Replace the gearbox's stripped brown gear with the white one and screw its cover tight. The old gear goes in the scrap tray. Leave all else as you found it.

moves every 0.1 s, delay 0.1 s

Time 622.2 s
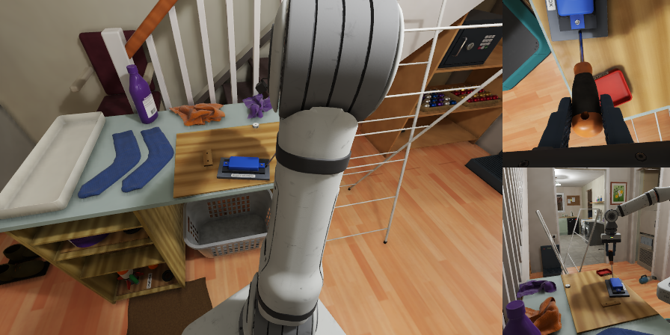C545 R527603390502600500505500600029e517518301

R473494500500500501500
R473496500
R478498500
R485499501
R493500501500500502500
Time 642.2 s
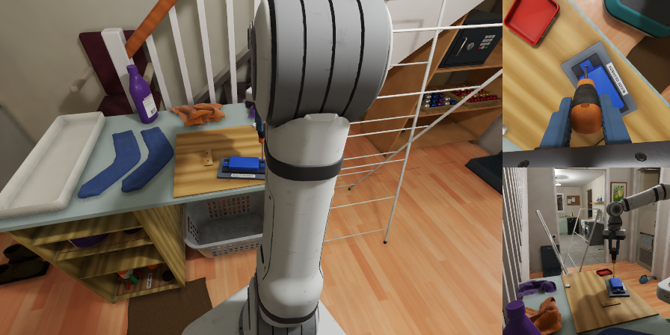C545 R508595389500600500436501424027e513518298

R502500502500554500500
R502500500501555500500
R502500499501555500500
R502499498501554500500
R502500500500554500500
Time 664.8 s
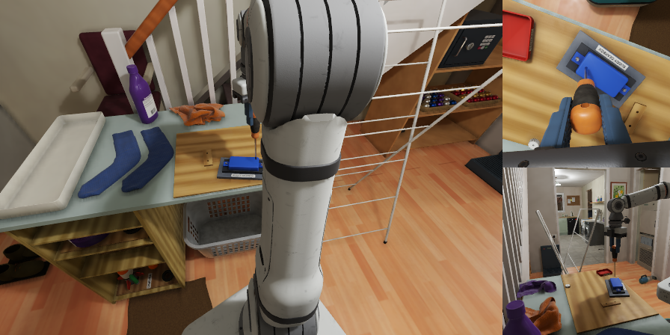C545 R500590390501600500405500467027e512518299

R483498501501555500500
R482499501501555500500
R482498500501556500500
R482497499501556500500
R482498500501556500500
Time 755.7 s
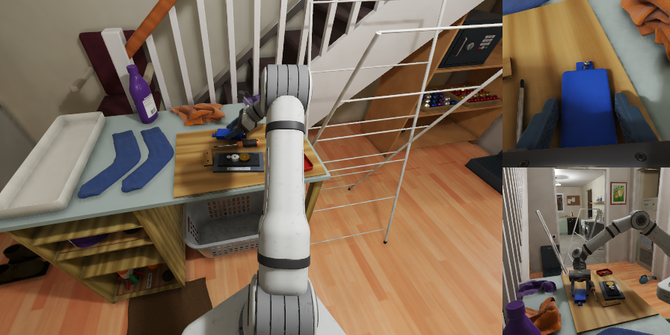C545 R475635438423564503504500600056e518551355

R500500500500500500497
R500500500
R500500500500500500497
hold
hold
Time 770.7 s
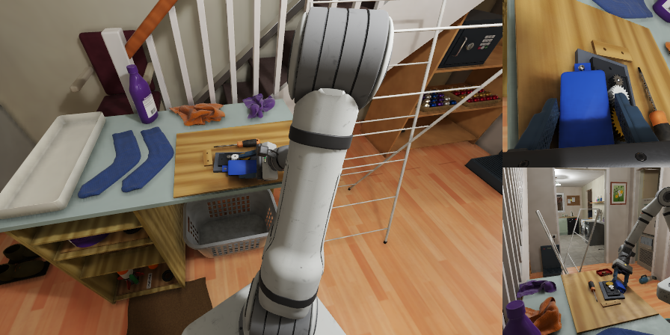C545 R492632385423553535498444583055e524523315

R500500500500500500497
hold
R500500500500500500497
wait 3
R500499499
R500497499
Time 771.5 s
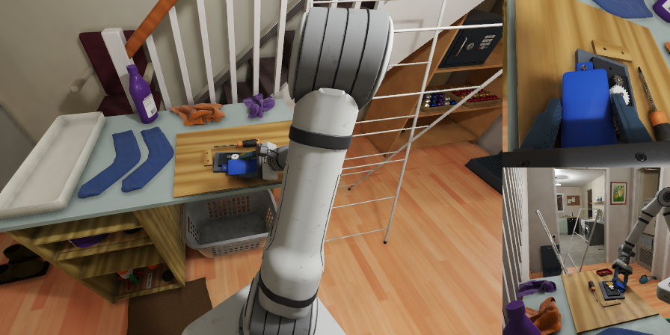C545 R492632385423553534498444583052e524523315

R500495499
R500494499499500500500
R499491499496500500500
R498488500493499500500
R498487503489499500500
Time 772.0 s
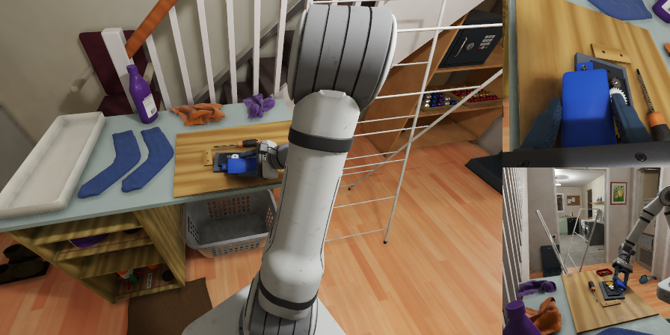C545 R491629385423555532498447585052e523522312

R498488508486500500500
R496489513483500500500
R495491517481500500500
R495495519481500500500
R496498520482500499500
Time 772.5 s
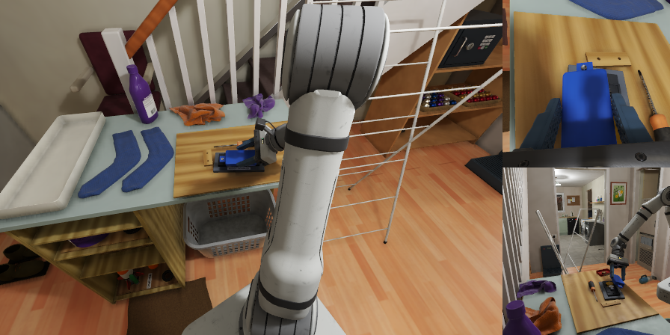C545 R489623391423562515497473596052e522524317

R497501517483500499500
R497504514486501499500
R498504509490501500500
R499502505493500500500
R500501502
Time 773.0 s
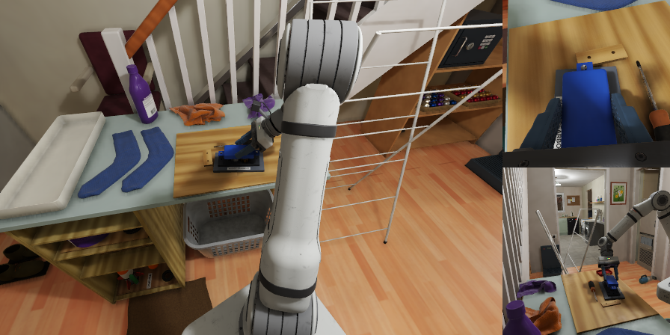C545 R488624398423564499498499600052e522529327

hold
hold
hold
R500503499502501499500
R500506499504501497500
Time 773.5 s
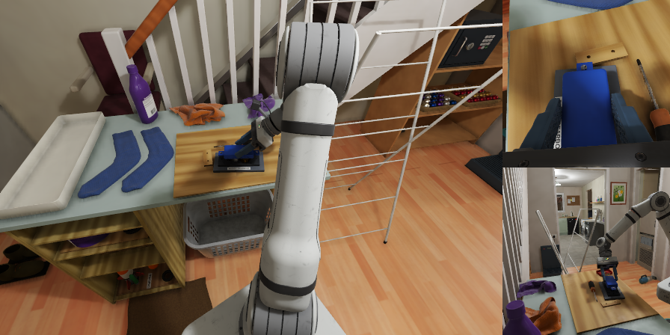C545 R488625398424565499498499600052e522529327

R500507499505501496500
R500506500505501497500
R500505500503500498500
R500504500
R500504500
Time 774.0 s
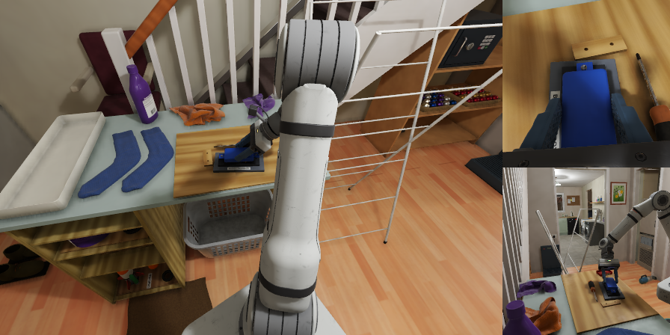C545 R487628398427568503498493600052e521528326

hold
R499501500
R498501500
R498501500500501501500
R498501500500501502500
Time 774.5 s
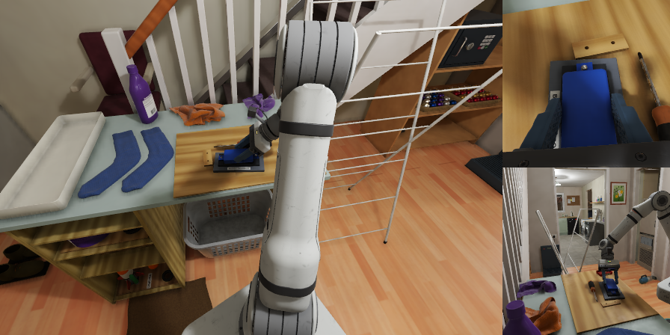C545 R487629398427568504499493600052e521528327

R499501500500500504500
R499502500500500505500
hold
R499501498
R499500498499500500500
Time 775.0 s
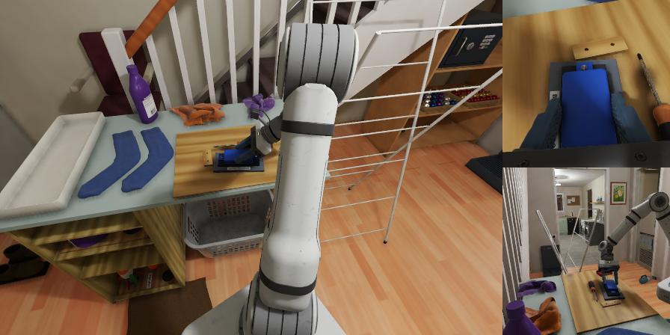C545 R487630398423564504499493600052e522529328

R499500498498500500500
R499501498496500500500
R499502499494500500500
R500502500
R500502500498500500511
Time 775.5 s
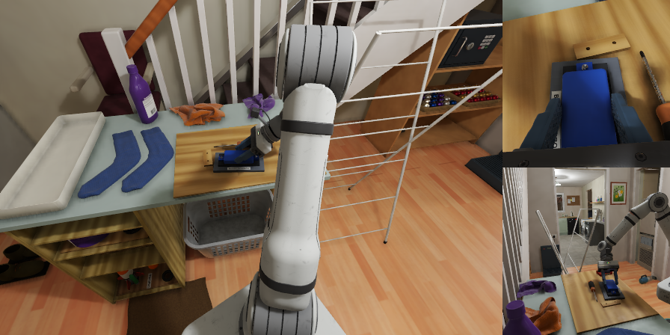C545 R487630398423564499499499600052e522530330

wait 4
R500500500
hold
hold
R500499500
R500497500
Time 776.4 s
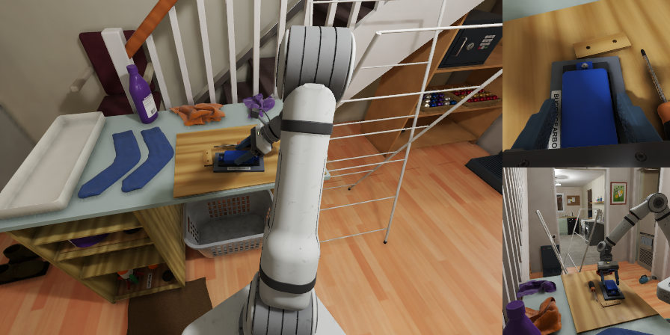C545 R487631398424564499499500600063e523530330

R500493500
R500491500
R500488500
R501486501
R504482505
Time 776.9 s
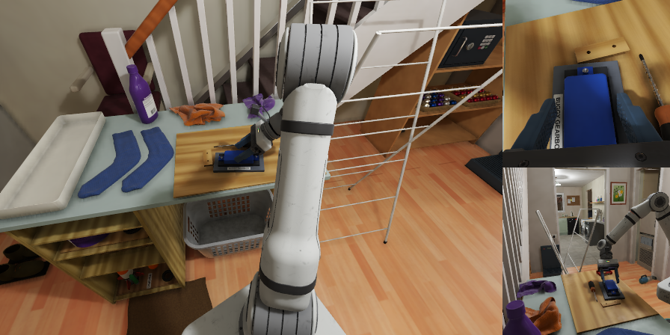C545 R487626398424564499499500600063e522529327

R509479511500499500500
R515478519500498499500
R521480527500497497500
R528486534500497497500
R531493538500497497500
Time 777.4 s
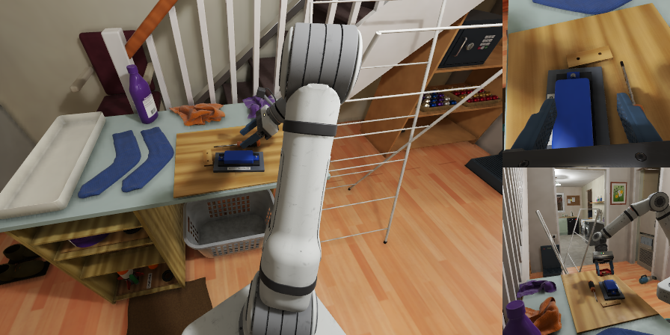C545 R495616407425567497495500600063e525531331

R528501536500497497500
R523506530500497497500
R516508521500498497500
R509508513
R503505506
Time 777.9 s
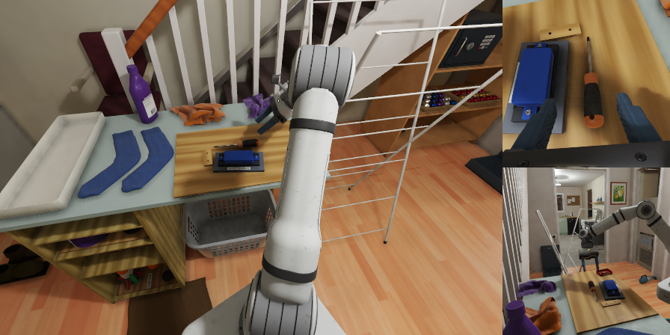C545 R507617423429570493490501600063e530541343

hold
hold
hold
R498504499
R496510499501500500497
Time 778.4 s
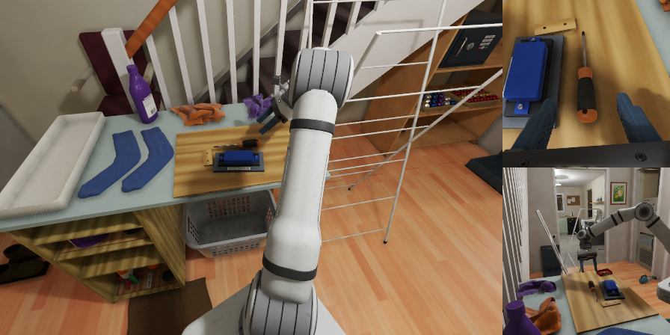C545 R507619424429570493491500600063e530542344

R492518499
R490524498
R490527498500500499497
R491527498
R493523499500501500497
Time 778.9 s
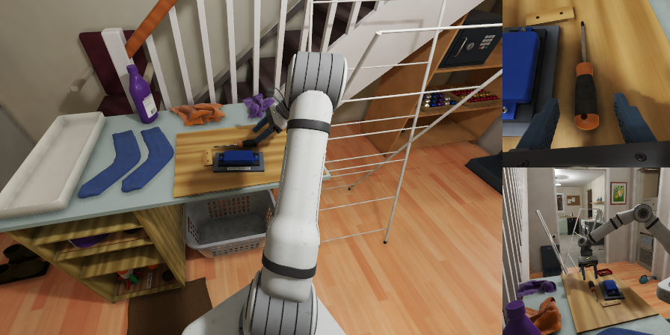C545 R502631423430571494491500600057e529544347

R495518499
R497511499500500500497
R498506500
R499503500500500500497
R500501500
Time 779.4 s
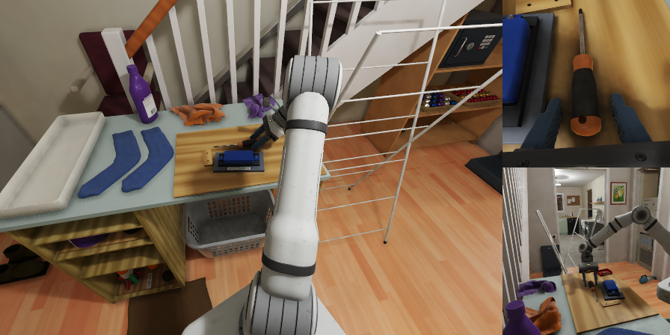C545 R501637423430571494491500600048e528546349

R500500500500500500497
hold
R500500500500500500497
hold
R500499500500500500497
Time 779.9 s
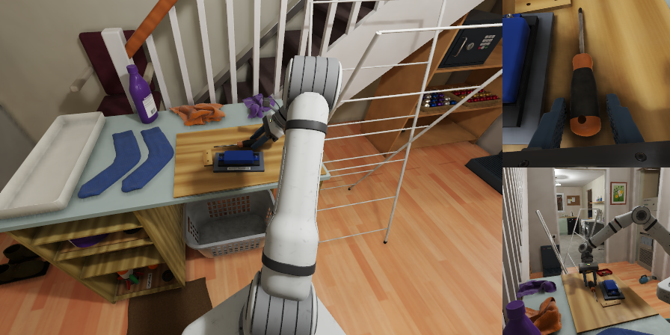C545 R501637423430571494491500600039e528546349

hold
R500500500500500500497
hold
R500500500500500500497
hold
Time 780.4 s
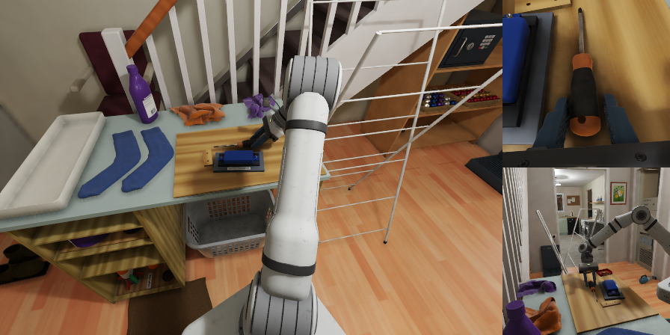C545 R501637423430571494491500600033e528546349

R500499500500500500497
hold
R501500500500500500497
hold
hold
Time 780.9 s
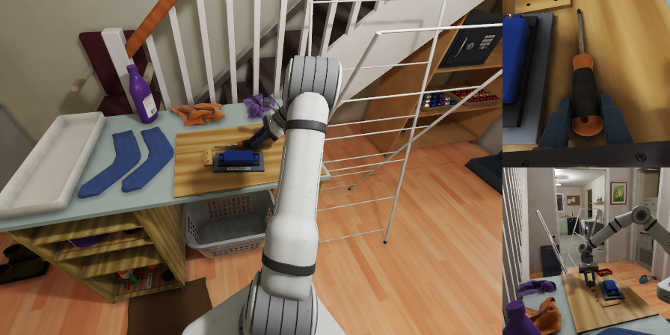C545 R501637423429571494491500600029e528546349

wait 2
R500495499500500499500
R501490499
R503480498501500497500
R507471497501500494500
R512461494500500491500
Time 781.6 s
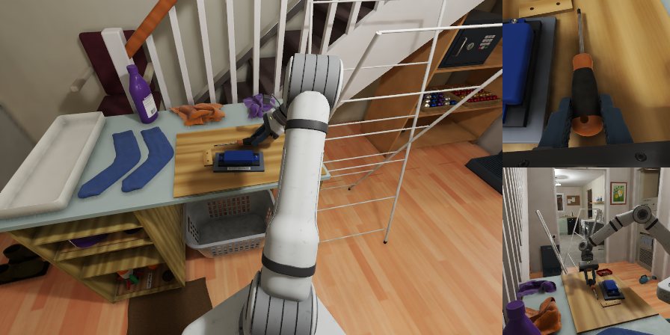C545 R502631422432573494491500600029e527542344

R517456492500501489500
R523454489501501487500
R528455486501501486500
R533459483500501484500
R536464482500501483500
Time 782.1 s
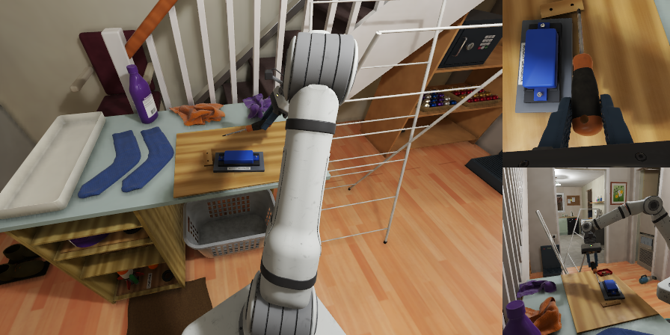C545 R513608417450586496493500600029e525530330

R537471480501501483500
R537478480501502482500
R533487480500502482500
R527495482500501482500
R518505484500501481500
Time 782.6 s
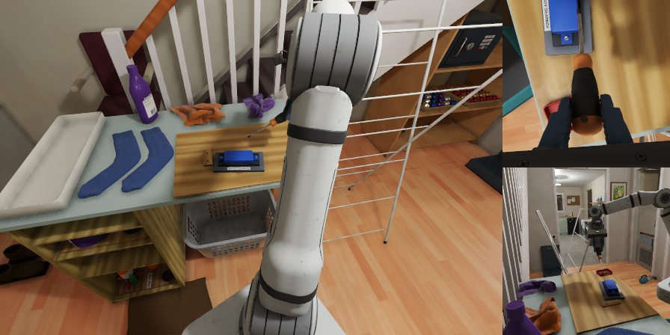C545 R531596406479598499496500600029e523524317

R510511486500501482500
R502515490501501484500
R498516494501500487500
R495514496501500491500
R494510497500500494500
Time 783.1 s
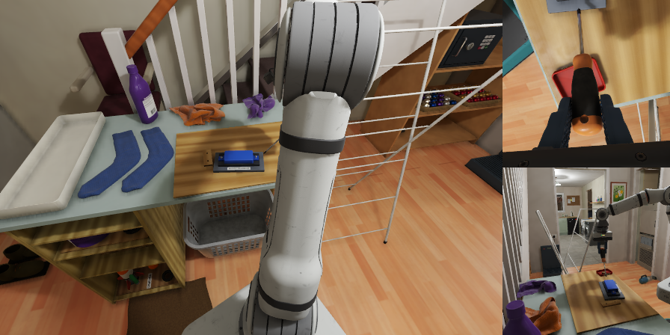C545 R534603401507600500498500600029e519521311

R495506499500500497500
R495503500
R493502500
R490501499
R487498499500500501500
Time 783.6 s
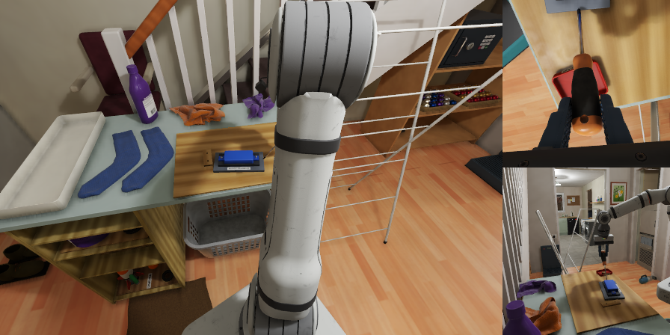C545 R531606400511599500498500600029e517521311

R485494499500500502500
R482491499500500503500
R479490499500500504500
R477491499500500504500
R475492498500500504500
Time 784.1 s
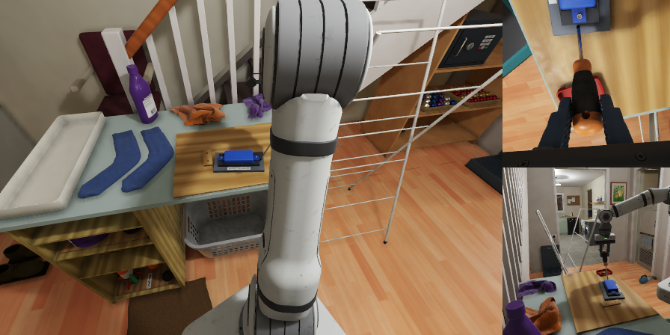C545 R522602400507600500498500600028e515521309

R473493498500500504500
R473495498500500504500
R478497499500500503500
R484498499500500503500
R492499499
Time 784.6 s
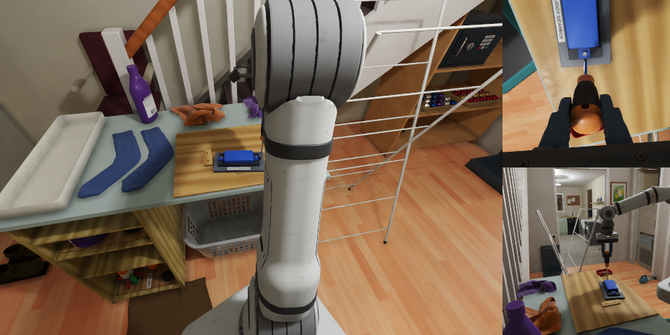C545 R509600399501600500498500600028e513520308

hold
R500500500500500500497
hold
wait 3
R501492500500500500490
R502485500500500500490
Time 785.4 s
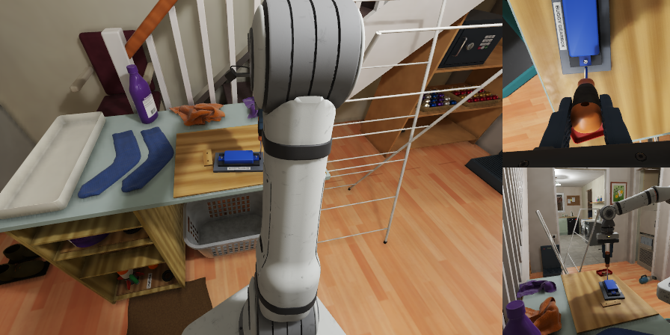C545 R508598399500600500498500600027e513520308

R502482500500500500490
R501485500500497500500
R500490501500477500500
R499496502499456500500
R499499502499446500500
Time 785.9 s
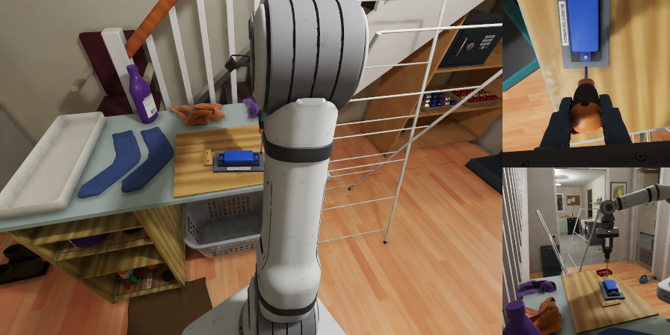C545 R508592399500600501476500597027e513520307

R498500502499444501500
R497499501499443501500
R496499501499443500500
R496499500499443500500
R496499500499443501500
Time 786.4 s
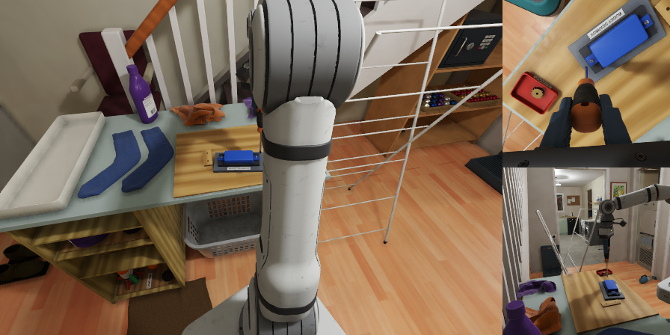C545 R507592400501600500405501530027e513520308

R496500500499444501500
R496500499500444500500
R496499498500443500500
R497498498499443501500
R497499499499443501500
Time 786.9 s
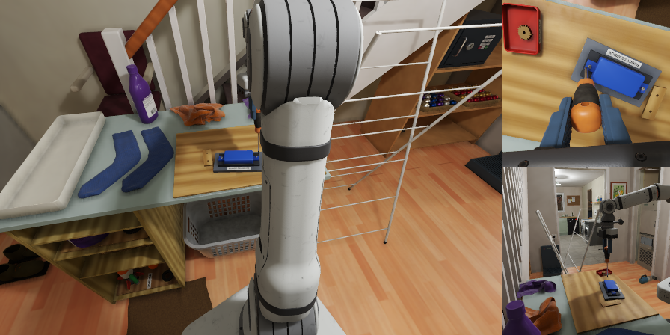C545 R505592399501600500425501433027e512520307

R497500499499443500500
R497499498499443500500
R498499498499443500500
R499499498500443501500
R499499498500443501500
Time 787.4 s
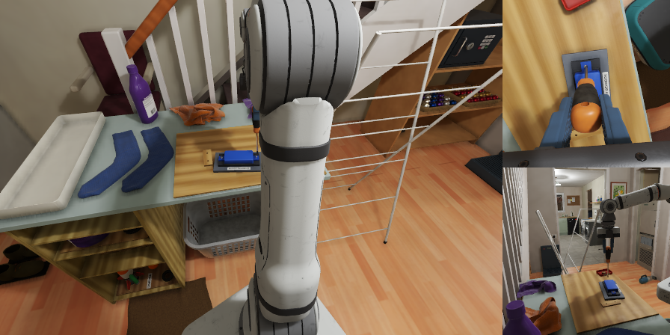C545 R504591398501600500519500402027e512520307

R499499498499444501500
R500499498499444500500
R501499499499443500500
R501499499499447501500
R501500500500466501500
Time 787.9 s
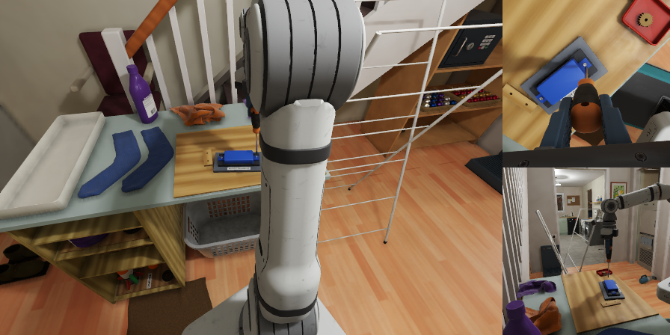C545 R504591398501600500594499466027e512520306

R501500500500487500500
hold
R500500500500500500500
hold
hold
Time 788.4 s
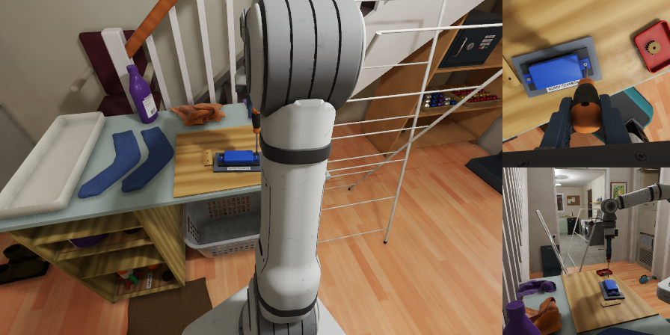C545 R504591397500600500599500485027e512519306

R500502500
R499504500
R499505500
R499505500
R500504499
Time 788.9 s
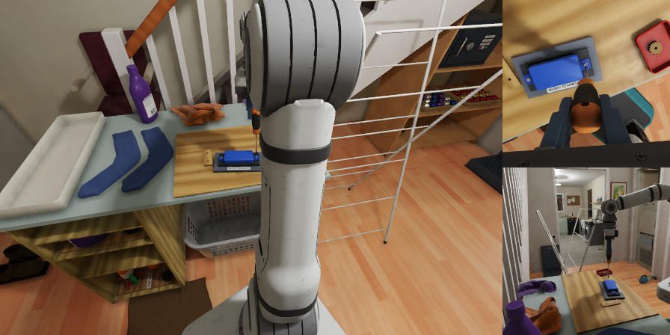C545 R504593397500600500599500485027e512520306

R500504499
R500504500
R500504501
R500504500
R500500500
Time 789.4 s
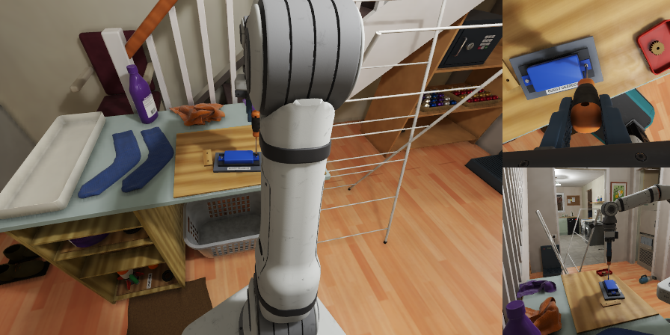C545 R503595397500600500599500485027e512520307

hold
hold
hold
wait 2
R500502500
R500504501500503500500
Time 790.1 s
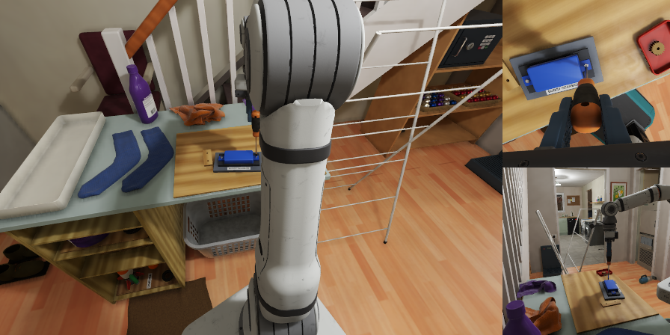C545 R503595397500600500599500485027e512520306

R500503500500521500500
R500503500500542500500
R500503501500552500500
R498502501500554499500
R499502502500555499500
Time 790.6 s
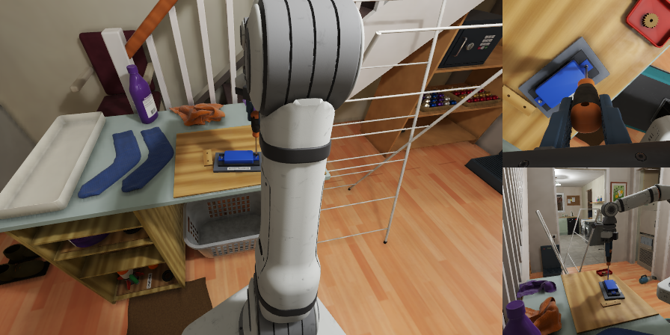C545 R503595398500600501574500433027e512520307

R499502502500555499500
R501502502500555500500
R500502501501555499500
R500502501501555499500
R501502502500554499500
